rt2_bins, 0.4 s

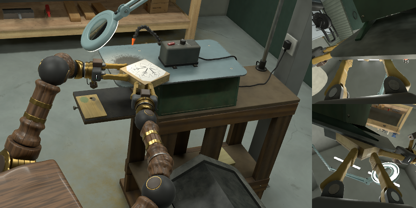R 534 325 215, 47 88 -3, -88 47 0, 34. L 517 445 214, 90 -44 0, 44 90 0, 62. Camera -196 -766 1047, 49 67 -57, 85 -52 12

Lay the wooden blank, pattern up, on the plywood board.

0 128 129 128 126 128 128 199 129 124 128 127 128 129 127
